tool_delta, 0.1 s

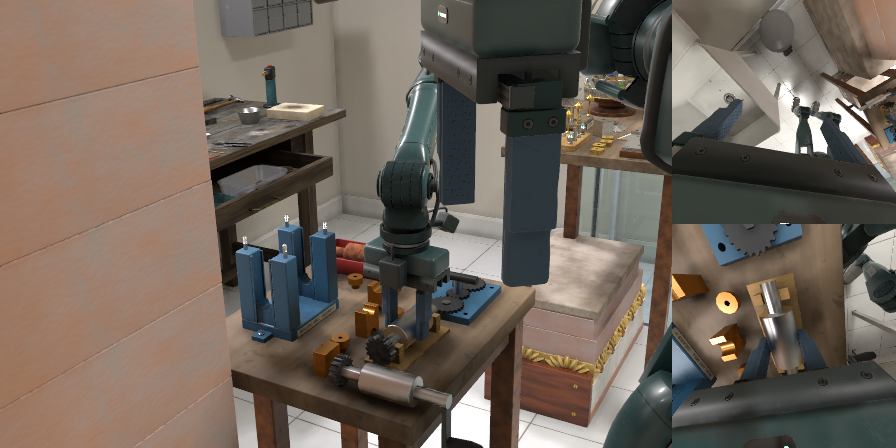R 76 525 994, 0 100 0, 81 1 -58, 39. L 74 147 399, 0 100 0, -12 0 99, 110. Base. Camera 561, -2 35 94, 100 4 0

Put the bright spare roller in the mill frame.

R500500480500500500490
